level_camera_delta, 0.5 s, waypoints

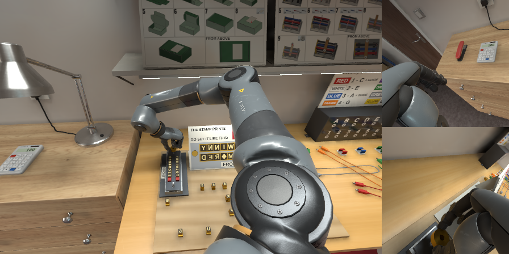R -76 541 553, 1 100 0, 91 -1 41, 12, tips 17 26 123, 25 65 125, 6 44 64, -14 43 57. L -534 190 79, 0 100 0, 78 0 -63, 96, tips 17 13 122, 29 -106 123, 6 -107 125, -18 -107 121. Base. Head -51 38. Camera 1493, 0 61 79, 100 0 0

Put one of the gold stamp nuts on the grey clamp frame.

R500505500500500500488t501507499i499493498m500500500r500500500 L500500500 B500500500 E501500
